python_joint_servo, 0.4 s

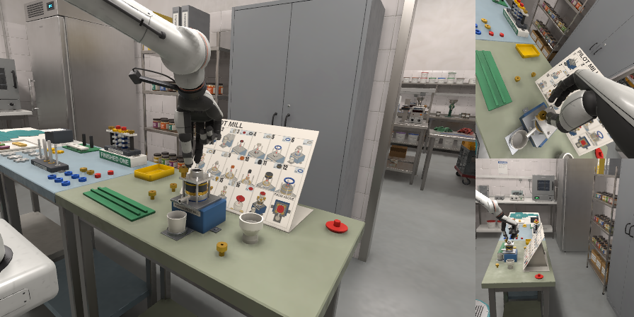R joints 30 -2 117 24 62 -100, 523 -122 184, 0 0 -100, 86 51 0, 26, tips 21 45 176, 34 93 178, 9 94 178, -14 57 94, -30 56 84. Torso joints 514. Base. Camera 3 -631 371, 80 55 -25, 57 -82 5
arm.servo_j([0.528, -0.044, 2.041, 0.427, 1.087, -1.737])
arm.gripper.move(0.026)
arm.move_thumb(0.021, 0.045, 0.176)
arm.move_index(0.034, 0.093, 0.178)
arm.move_middle(0.009, 0.094, 0.178)
arm.move_ring(-0.014, 0.057, 0.094)
arm.move_little(-0.030, 0.056, 0.084)
torso.move(0.514)
base.move(0.000, 0.000, 0.000)

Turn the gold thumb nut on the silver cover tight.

arm.servo_j([0.559, -0.054, 2.062, 0.427, 1.099, -1.774])
arm.gripper.move(0.032)
arm.move_thumb(0.021, 0.040, 0.177)
arm.move_ring(-0.014, 0.057, 0.093)
